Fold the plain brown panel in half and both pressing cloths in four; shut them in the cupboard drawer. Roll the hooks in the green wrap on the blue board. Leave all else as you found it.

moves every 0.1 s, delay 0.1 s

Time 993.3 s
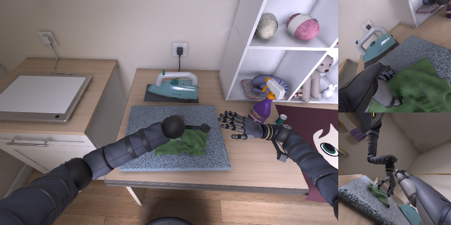C550 R556637335419556515443418497029t555604574i527643597m504654602r482645598l460622585e608604260 L510646343505600499491500400053t515488625i521420625m504419625r488422621l472410609e432610285 E500550

Lt500490499i500507500m500505500r500505500
L499500501501500500500t500490499
Lt500489499i500507499m500504500r500505500
Li500507499m500504500r500505500
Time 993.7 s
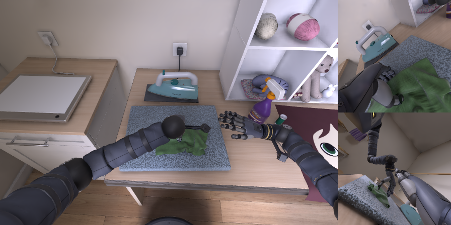C550 R556637335419556515443418497029t555604574i527643597m504654602r482645598l460622585e608604260 L510646343505600500491500400049t516486624i521422626m504423625r488424622l472410609e432610285 E500550

hold
Lt500487498i500507499m500504499r500503499
Lr500502499
hold
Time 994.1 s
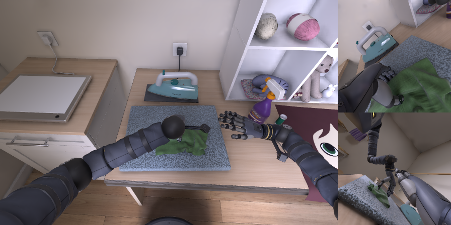C550 R556637335419556515443418497029t555604574i527643597m504654602r482645598l460622585e608604260 L510646343505600500491500400048t516487624i521423625m504424625r488425622l472410609e432610285 E500550

hold
Lr500501500
hold
hold
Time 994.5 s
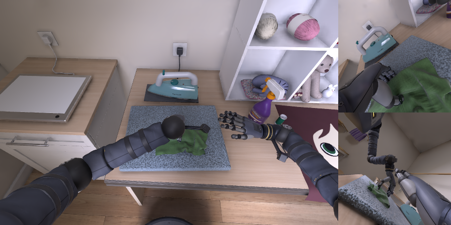C550 R556637335419556515443418497029t555604574i527643597m504654602r482645598l460622585e608604260 L510646343505600500491500400048t516487624i521423625m504423625r488425621l472410609e432610285 E500550

L500501500
L500501500501500499500
L500502499502500499500
hold
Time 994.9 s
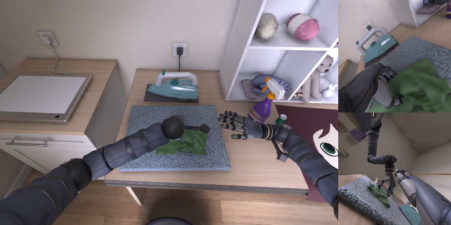C550 R556637335419556515443418497029t555604574i527643597m504654602r482645598l460622585e608604260 L510646343506600501491501400049t516487624i521423625m504423625r488425621l472410609e431611285 E500550

L500502500501500500500
R500500500 L500502500
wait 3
L500497499502500500500
L500492498505499500500
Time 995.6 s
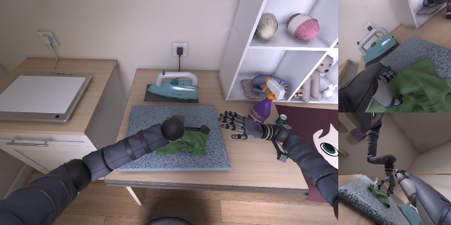C550 R556637335419556515443418497029t555604574i527643597m504654602r482645598l460622585e608604260 L510646343506600502491503400048t516487624i521423625m504423625r488425621l472410609e431611285 E500550

L500485499508500499500
L500479500511500499500i500507499
L500474502515500499500m500504499
L500471503516500498500
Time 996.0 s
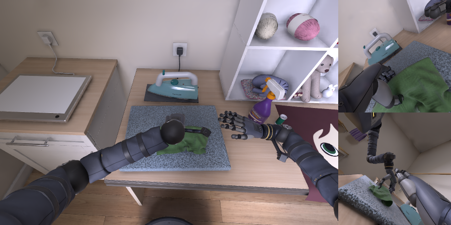C550 R556637335419556515443418497029t555604574i527643597m504654602r482645598l460622585e608604259 L510640343506599513491513401047t516485624i521424625m504424625r488425621l472410609e430611284 E500550

L500471503516500498500e492497502
L499472504516500499500
L499477504515500499500
L500483503512500499500
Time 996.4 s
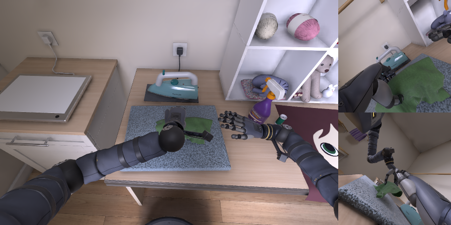C550 R556637335419556515443418497029t555604574i527643597m504654602r482645598l460622585e608604259 L510628345508593536492537407047t516485624i521424625m504424625r488425621l472410609e427610284 E500550

L500489501508500499500
L500494500506500499500
L500499495504500500500
L500502490503499500500
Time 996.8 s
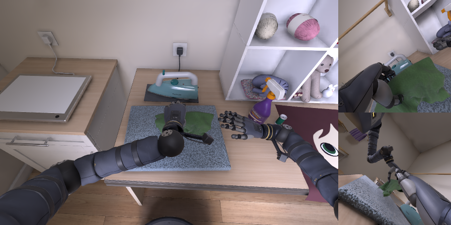C550 R556637335419556515443418497029t555604574i527643597m504654602r482645598l460622585e608604259 L510622346510587549492549413047t516485624i521424625m504424625r488425621l472410609e426611284 E500550

L499505485502499500500
L499508482502499500500e497505491
L499511482e496506491
L499513483e497507490
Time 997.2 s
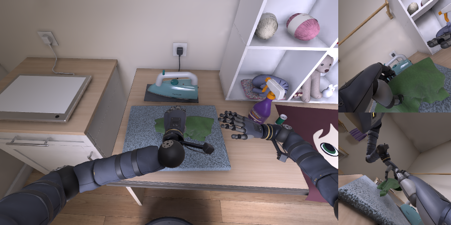C550 R556637335419556515443418497029t555604574i527643597m504654602r482645598l460622585e608604259 L510625341509585552493553415047t516485624i521424625m504424625r488425621l472410609e425613280 E500550

L499516483e497508488
L500517483500499500500e498507488
L500518483499499500500
L499518485498499500500
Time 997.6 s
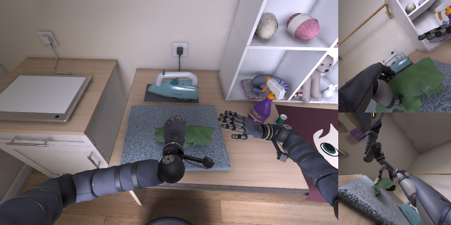C550 R556637335419556515443418497029t555604574i527643597m504654602r482645598l460622585e608604259 L509631333509585552494553415047t516485624i521424625m504424625r488425621l472410609e424616276 E500550

L499517488496499500500
L500515490493499500500
L500513492490500500500
L500511496487500501500
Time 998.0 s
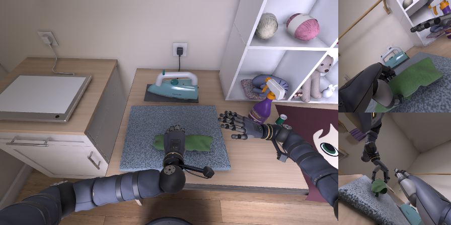C550 R556637335419556515443418497029t555604574i527643597m504654602r482645598l460622585e608604259 L509638328508588547495548412046t516485624i521424625m504424625r488425621l472410609e424618271 E500550

L499508499485500501500e504498506
L500506501484500501500e505496509
L500505503483500501500
L500505504483500501500
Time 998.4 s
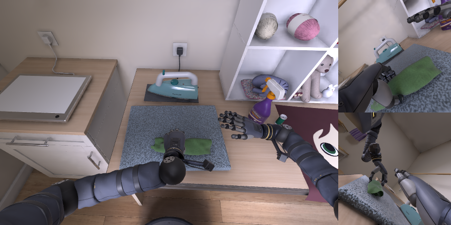C550 R556637335419556515443418497029t555604574i527643597m504654602r482645598l460622585e608604259 L509643326507596528495528404047t516485624i521424625m504424625r488425621l472410609e426618273 E500550

L500506503484500501500
L500506503486500501500
L500504502492500501500
L499503500497500500500
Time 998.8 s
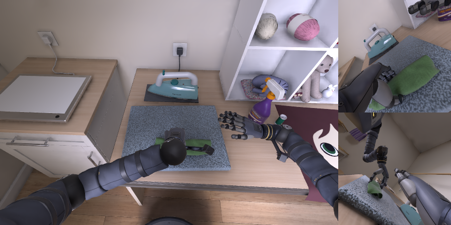C550 R556637335419556515443418497029t555604574i527643597m504654602r482645598l460622585e608604260 L509645327506600505495505400047t516485624i521423625m504423625r488425621l472410609e429617276 E500550

hold
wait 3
L500501500
hold
L499501499t499491500i500505500m500502500r500499500l500502500
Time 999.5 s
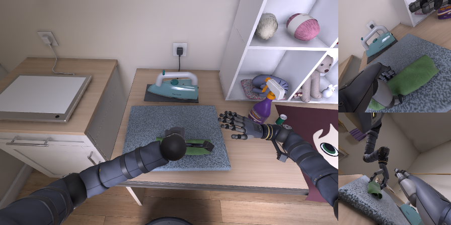C550 R556637335419556515443418497029t555604574i527643597m504654602r482645598l460622585e608604260 L509645327506600502494502400047t516485624i521423625m504424625r488425621l472410609e430616277 E500550

L499500499t499498500i500499500m500498500r500495500l500503500
Lt499503500i500495500m500494500r500492500l500503500
Lt499504500i500495500m500494500l500502500
Lt499504500i500496500l500502500
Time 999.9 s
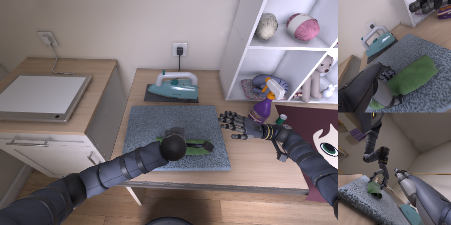C550 R556637335419556515443418497029t555604574i527643597m504654602r482645598l460622585e608604260 L509645327506600502494502400052t515487624i521420625m504420625r488419621l472414609e430616277 E500550

Lt500502500m500499500
hold
Lt500502500i500498500m500498500r500498500l500498500
hold
